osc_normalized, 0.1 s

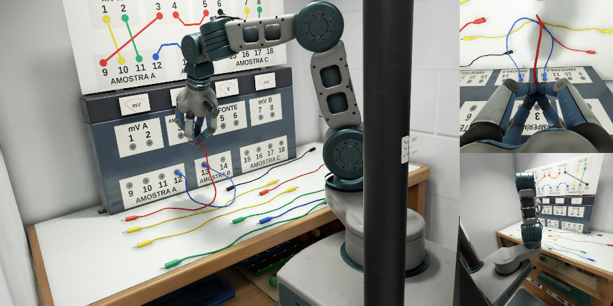R 589 108 201, 43 -3 -90, 68 67 30, 1, tips 0 -12 157, 13 0 157, 0 8 155, -9 0 155. Base. Camera -341 549 441, 83 -49 -28, -53 -84 -10

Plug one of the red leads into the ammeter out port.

[0.065, -0.005, 0.005, 0.004, -0.004, 0.015, 1.00, 0.000, 0.000, 0.000, 0.000, 0.000, 0.000, 0.000, 0.000, 0.000, 0.000, 0.000, 0.000, 0.000, 0.000, 0.000]
